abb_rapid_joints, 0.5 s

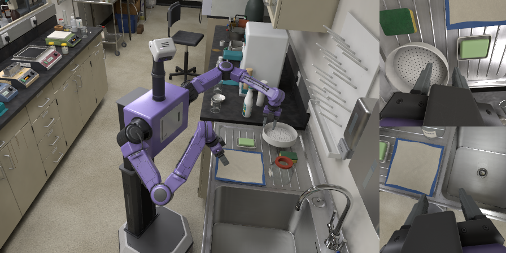R joints 48 18 138 126 -76 -140 78, 428 -1 225, 34 37 -86, 74 -68 0, 69. L joints 134 72 38 88 -47 -98 -42, 496 490 152, 0 0 -100, -99 -16 0, 45. Torso joints 827. Base. Camera 866 -1101 1233, -41 71 -58, 85 52 4
T_ROB_R: MoveAbsJ [47.9,17.7,137.9,126.4,-76.2,-139.6,78.2], vmax, fine, tool0;
T_ROB_R: g_MoveTo 68.6;
T_ROB_L: MoveAbsJ [133.5,71.7,38.4,88.0,-47.1,-97.6,-41.5], vmax, fine, tool0;
T_ROB_L: g_MoveTo 45.0;
Set_torso [827.0];
Set_base [0.0,0.0,0.0];

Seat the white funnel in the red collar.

T_ROB_R: MoveAbsJ [47.9,17.8,137.9,126.4,-76.2,-139.6,78.2], vmax, fine, tool0;
T_ROB_L: MoveAbsJ [138.5,83.7,36.1,86.6,-53.1,-102.7,-48.2], vmax, fine, tool0;
